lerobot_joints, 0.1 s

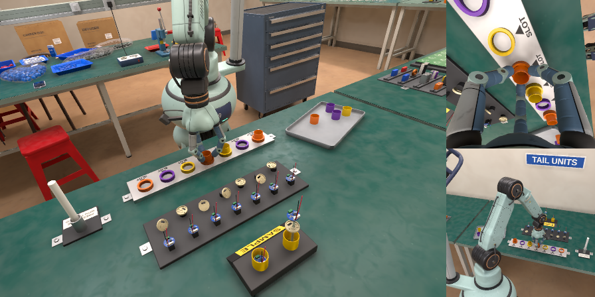R joints 30 22 119 10 30 -157, 341 -213 41, 1 0 -100, -48 88 0, 28, tips 0 -21 147, 20 11 147, -19 12 147. Torso joints 227. Base. Camera 853 -441 439, -72 40 -57, 54 84 -9
{"j1.pos": 30.3, "j2.pos": 22.2, "j3.pos": 119.1, "j4.pos": 10.4, "j5.pos": 30.1, "j6.pos": -157.4, "grip.pos": 20, "thumb_x.pos": 0.0, "thumb_y.pos": -21.4, "thumb_z.pos": 147.0, "index_x.pos": 19.7, "index_y.pos": 11.3, "index_z.pos": 147.1, "middle_x.pos": -19.4, "middle_y.pos": 11.5, "middle_z.pos": 147.1, "t1.pos": 226.7, "forward.pos": 0.0, "left.pos": 0.0, "turn_left.pos": 0.0}

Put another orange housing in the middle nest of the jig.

{"j1.pos": 30.3, "j2.pos": 22.3, "j3.pos": 119.1, "j4.pos": 10.4, "j5.pos": 30.1, "j6.pos": -157.4, "grip.pos": 28, "thumb_x.pos": 0.0, "thumb_y.pos": -28.1, "thumb_z.pos": 146.1, "index_x.pos": 23.7, "index_y.pos": 14.3, "index_z.pos": 147.1, "middle_x.pos": -24.4, "middle_y.pos": 14.1, "middle_z.pos": 146.2, "t1.pos": 226.7, "forward.pos": 0.1, "left.pos": 0.0, "turn_left.pos": 0.0}
